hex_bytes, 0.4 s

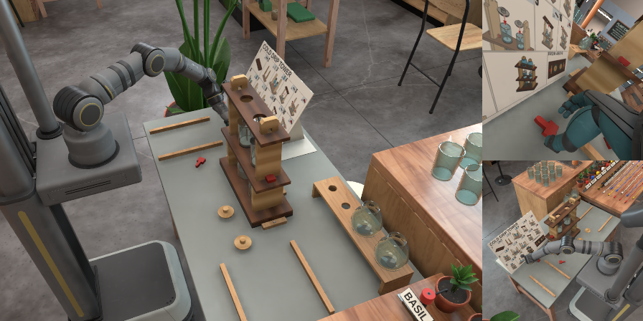R -65 972 1256, 14 99 7, 46 0 -89, 43, tips 13 12 104, 18 67 105, 4 67 105. Base. Camera 1011, -2 67 74, 100 3 0

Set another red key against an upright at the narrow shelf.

7DB7F890980080080077C800800800800800800800800800800800800
